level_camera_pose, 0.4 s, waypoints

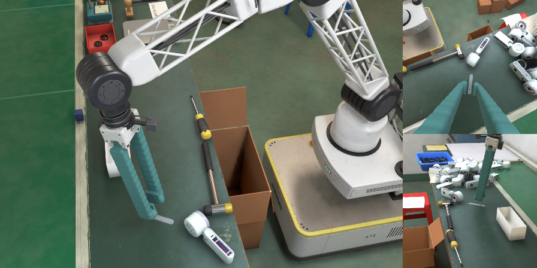R -127 968 636, 15 99 -5, -33 1 -94, 22. Camera 1034, 0 74 67, 100 -1 0
R468742409515599495467501406022

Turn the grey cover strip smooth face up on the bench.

R466753409515599495467500406022
